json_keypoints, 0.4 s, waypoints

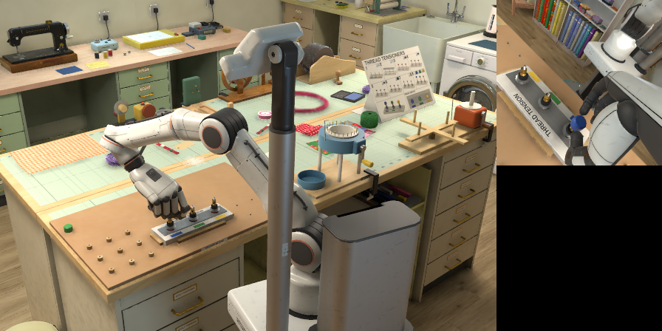R 541 230 82, 7 -11 -99, -83 -56 0, 21, tips 23 37 154, 24 96 157, 9 63 96, -14 59 84, -31 58 76. Base. Camera -973 645 1042, 81 -37 -45, -41 -91 0
{"arm": {"points": [532.3, 243.1, 200.8, 557.6, 241.9, 81.8, 523.9, 219.0, 81.8], "thumb": [22.9, 37.3, 154.3], "index": [23.9, 96.0, 156.6], "middle": [9.0, 62.8, 96.3], "ring": [-14.1, 59.0, 83.9], "little": [-31.2, 57.5, 76.0]}, "base": [0.0, 0.0, 0.000]}

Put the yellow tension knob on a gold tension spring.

{"arm": {"points": [532.4, 242.4, 202.8, 557.8, 241.2, 83.7, 523.9, 218.2, 83.8], "thumb": [22.9, 36.6, 154.3], "index": [23.8, 96.6, 156.6], "middle": [9.0, 62.0, 104.6], "ring": [-14.1, 57.6, 92.6], "little": [-30.4, 56.6, 81.7]}, "base": [-0.1, 0.0, 0.000]}
